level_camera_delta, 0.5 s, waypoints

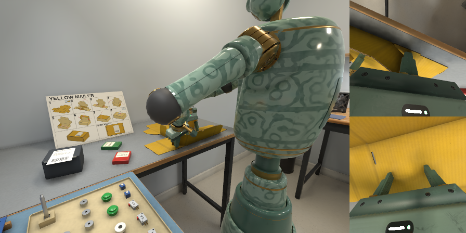R 109 357 966, 22 94 -26, -77 0 -64, 80. L 5 347 766, -6 90 43, -75 24 -61, 0. Base. Camera 374, 0 25 97, 100 1 0

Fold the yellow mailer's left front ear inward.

R502508500500499499501 L509496556478507481501 B500500500
